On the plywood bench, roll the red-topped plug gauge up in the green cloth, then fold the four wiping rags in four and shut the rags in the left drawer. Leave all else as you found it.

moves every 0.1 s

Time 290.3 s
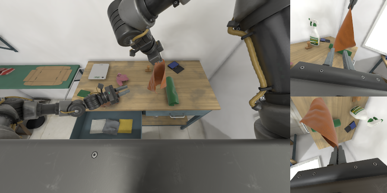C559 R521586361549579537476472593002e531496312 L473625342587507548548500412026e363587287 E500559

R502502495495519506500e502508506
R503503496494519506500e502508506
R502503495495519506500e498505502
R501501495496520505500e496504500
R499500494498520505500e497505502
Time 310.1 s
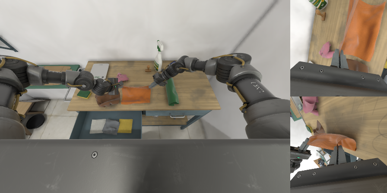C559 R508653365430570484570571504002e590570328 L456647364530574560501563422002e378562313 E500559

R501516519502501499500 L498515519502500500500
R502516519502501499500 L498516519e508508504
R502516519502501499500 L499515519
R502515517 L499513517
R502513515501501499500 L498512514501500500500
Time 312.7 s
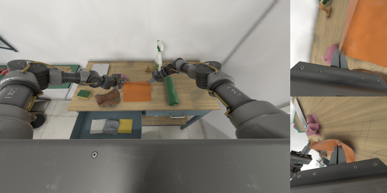C559 R508663387430572501571570505002e571580328 L456657385531571564501567426002e387570318 E500559

R500499503501501500500 L500499502
hold
hold
R501500500
hold
R501500498 L499499499
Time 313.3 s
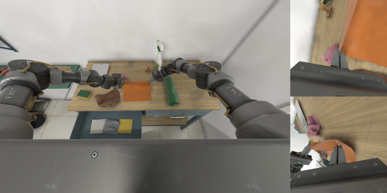C559 R508663388430571502571570505002e570580328 L456657386531571564501567426002e388570318 E500559

R500499496500499499500 L500500497
R501498493499499499500 L500501493e499498500
R501498489498498499500 L500502488
R501498485497497499500 L500502484
R501499481497497499500e513491503 L500504481
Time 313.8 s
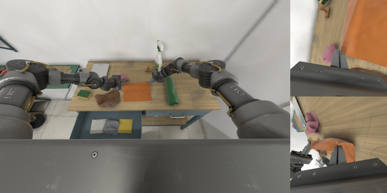C559 R508663383431572499572569505002e574579329 L456658381530571564501567426002e386570317 E500559

R501500479497497498500e514491502 L500506479
R501501478497497497500 L500508479
R501504479496497497500 L500509480
R500505479496497497500 L500511481
R500507479497497497500 L501512481
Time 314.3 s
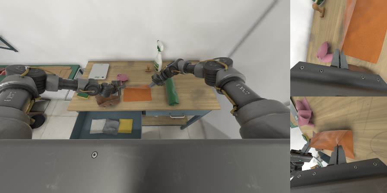C559 R508664373435575492575566504002e579576329 L456662372530571564501567426002e383573314 E500559

R501508480498497497500 L501513481499500500500
R501508481498498497500 L501511482e500507497
R501508482498498497500 L501511483499500500500
R501508484499499497500 L501511485499500500500
R501508485499500497500 L500511487499499501500
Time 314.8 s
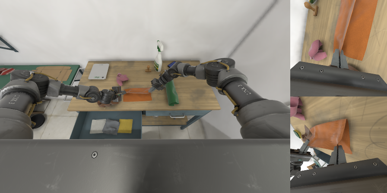C559 R509668364439578487578562505002e582576328 L456668363530572563501566425002e383578312 E500559

R500509486499500497500 L500510487499499501500
R500509485499500497500 L501510486
R501509486 L500510487498500501500
R501509487500500498500 L500510487498499501500
R500509488500500498500 L501509489498499501500e499510495
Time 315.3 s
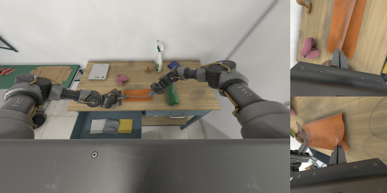C559 R509673357442581486581559504002e584579327 L456673356528574561501564423002e383582310 E500559

R500509490 L501509491e498512493
R500508492 L500507493499499500500e498510494
R500505494e501500500 L500504496499499500500e500504497
L500503497e500502499
R500500499 Le500501499
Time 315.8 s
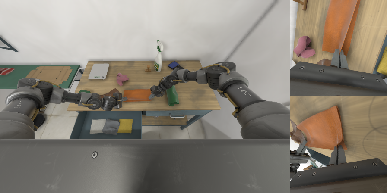C559 R509676353443581487582558504002e584579327 L457676353527575560502562422002e383585308 E500559

hold
hold
hold
L500500501
L500499502
R501500500 L500499505
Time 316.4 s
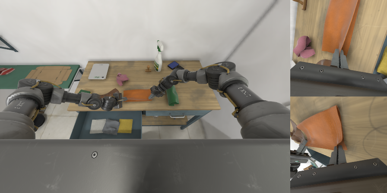C559 R509676353443581486582558504002e584580327 L456676353527575560502562422002e383586308 E500559

R501500500500500500510 L500499506500500500510
R501500500500500499506 L500499505500501500506
R501499500500500499511 L499498502501501500506
R501498500 L499497500502501499500
R501497499500500500512 L499497498503501498500
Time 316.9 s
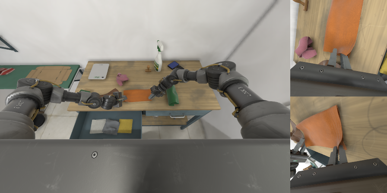C559 R509676353444582486582557504011e584579327 L456675355528574561501563422013e382585308 E500559

R502497499 L500497495502501498500
R504497500500500498500 L500498492501501499504
R506498501501500495500 L499499488
R508498501501500493500 L498500485
R510499500500500492500 L499500484
